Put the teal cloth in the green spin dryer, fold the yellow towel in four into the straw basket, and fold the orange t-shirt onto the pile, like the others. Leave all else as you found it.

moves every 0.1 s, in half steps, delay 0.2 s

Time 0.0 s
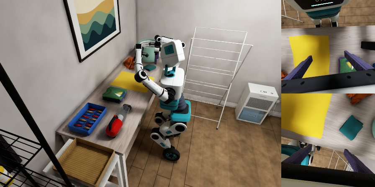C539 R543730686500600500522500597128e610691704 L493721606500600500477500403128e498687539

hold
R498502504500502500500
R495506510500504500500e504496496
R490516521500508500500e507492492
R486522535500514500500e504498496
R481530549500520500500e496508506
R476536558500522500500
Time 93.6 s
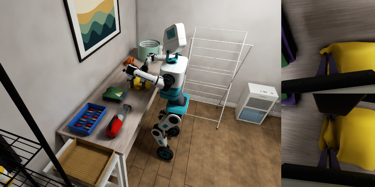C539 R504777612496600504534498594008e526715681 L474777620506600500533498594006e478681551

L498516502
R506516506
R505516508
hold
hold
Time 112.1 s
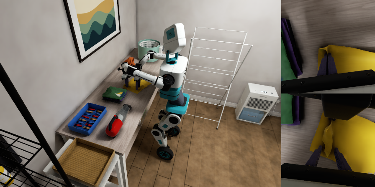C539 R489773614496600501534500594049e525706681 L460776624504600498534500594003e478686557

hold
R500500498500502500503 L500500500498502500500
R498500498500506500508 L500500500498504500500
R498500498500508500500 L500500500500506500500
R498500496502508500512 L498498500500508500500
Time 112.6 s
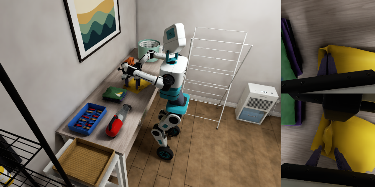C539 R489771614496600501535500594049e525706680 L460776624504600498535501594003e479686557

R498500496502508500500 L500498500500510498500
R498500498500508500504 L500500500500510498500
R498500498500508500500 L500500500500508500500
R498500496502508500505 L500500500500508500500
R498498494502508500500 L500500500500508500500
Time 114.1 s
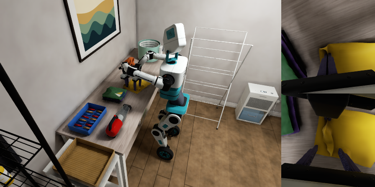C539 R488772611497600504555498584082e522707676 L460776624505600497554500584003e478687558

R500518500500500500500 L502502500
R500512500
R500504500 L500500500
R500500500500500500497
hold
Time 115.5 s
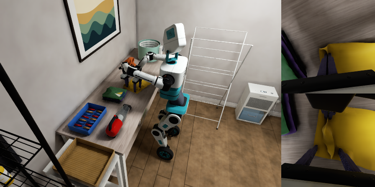C539 R488777611496600504555498584083e523709676 L460776624504600497554500584003e478687558

hold
hold
hold
R500512500502500500490
hold
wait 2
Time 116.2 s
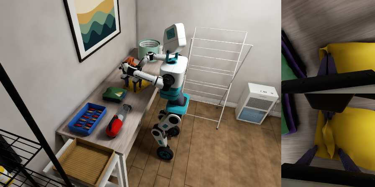C539 R488777611496600504555499584084e523709676 L460776624504600497554500584003e478687558

hold
hold
R502514502502500498490
R502512504
hold
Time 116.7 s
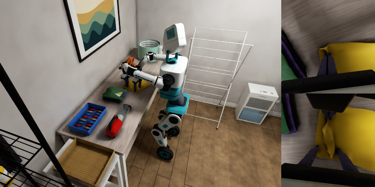C539 R488777611496600504555498584064e523709676 L460776624504600497554500584003e478687558

R502514504
R502514504502500500490
R504514504502500500490
R504514504500500498490
R504514506500500498490
R504514506502500498490
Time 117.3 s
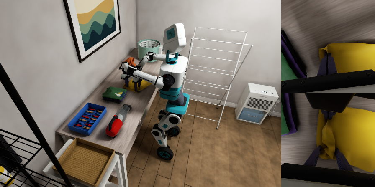C539 R488777611496600504555499584055e523709676 L460776624504600497554500584003e478687558

hold
R502514502500500500490
R504514502500500500490
R502514502502500500490
R504514504502500500490
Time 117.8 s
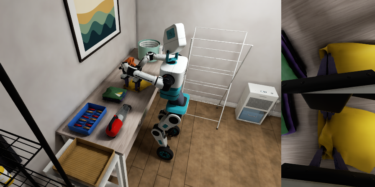C539 R488777612496600504555499584035e523709677 L460776624504600497554500584003e478687558

R502514502500500500500
hold
R502514502500500498490
R502514502500500500490
R502514502
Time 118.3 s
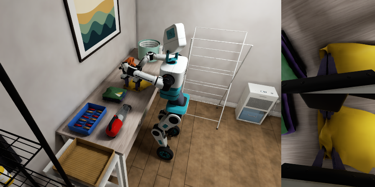C539 R489777612497600505555498584021e523709677 L460776624504600497554500584003e478687558

hold
R502514502500500500490
hold
R504516504500500498493
R506516506500500498493
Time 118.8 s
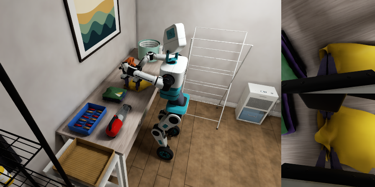C539 R489777612496600504555499584013e523709677 L460776624504600497554500584003e478687558

hold
hold
hold
R504514506502500498490
hold
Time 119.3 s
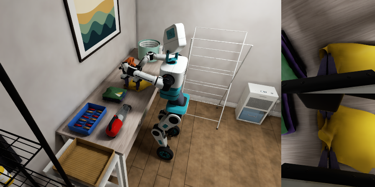C539 R489777612496600504555499584005e523709678 L460776624504600497554500584003e478687558

R504516506
hold
R506516506
R506514506
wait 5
R505506508 L500492502
R507496511 L502482504
R505478510500498500500 L503468508500498500500
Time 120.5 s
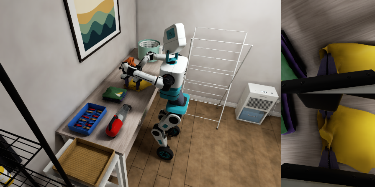C539 R489777613497600505554498584003e524709678 L460775624505600497554500584003e479687558

R505458508500496500500 L503458508
R505450508500496500500 L505452508500496500500
R505450508500496500500 L505452510
R505448508500496500500 L505452510500498500500
R507450509500496498500 L505450510500496500500
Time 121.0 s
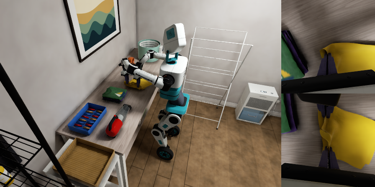C539 R491767615496600504552499585003e525704681 L461764627504600497552500585003e480681558

R505450508 L505450508
R505450510500496500500 L505452508498496500500
R505448510500496500500 L505452510
R505450508500496500500e506466504 L505450510500498500500
R505450508e510454507 L503450508500496500500
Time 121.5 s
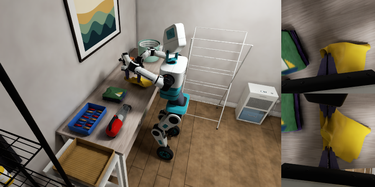C539 R492753618496600503549499587003e526697683 L462751629505600497549501587003e483676560

R505450508500496500500e512448505 L503452508
R505450510500496498500e512456505 L505452510500498500500
R505454510500496498500e514460507 L505456510500498500500
R504464506e514464507 L504464506500496500500
R502476504500498500500e510472503 L502478504
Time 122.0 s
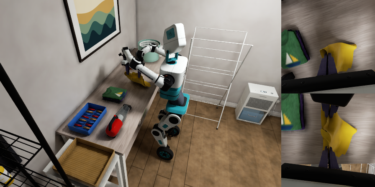C539 R494739620496600503546499589003e529685684 L464737632505600497547501588003e487671563

R502488502e506486502 L500490502
hold
L500500500
hold
hold
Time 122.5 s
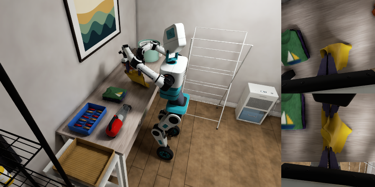C539 R494736621496600503545499589003e530681685 L464734632505600497546501589003e487670564

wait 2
R500496500 L500496500
R500484500e502482500 L500484500e502480498
R500466500e500464500 L500466500e502462498
R500454500e500454500 L500452500e500454500
R500448498e500452500 L500450500e500454500
R500448500e500452500 L500450500e502452500
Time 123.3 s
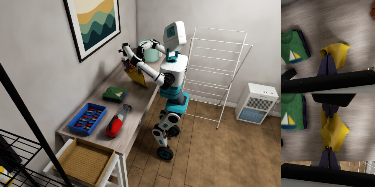C539 R494729621496600503545499589003e531675685 L464727632505600497546500589003e488663564

R500454500e500456500 L500454500e500454498
R500468500e500462502 L500466500e498460498
R500486500e500478502 L500486500e498478498
hold
hold
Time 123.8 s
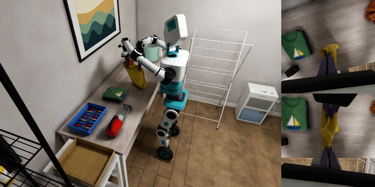C539 R494719621496600503545499589003e530664685 L464717632505600497546501589003e488652564

hold
hold
hold
R500490498500498500500 L500492500500498500500
R500480496500496502500 L500482496502496500500
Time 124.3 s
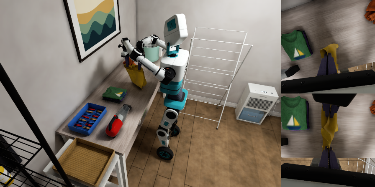C539 R494719621496600503545499589003e530664685 L464717632505600497546500589003e488653564

R502464494500492502500 L501468492502492500500
R502452494500488500500e509464491 L501456488500488500500
R503442492500486500500e515450489 L501446486500486500500
R503440490498484500500e513456487 L501444486500484500500
R501446490498482500500e511462487 L501450482500482500500
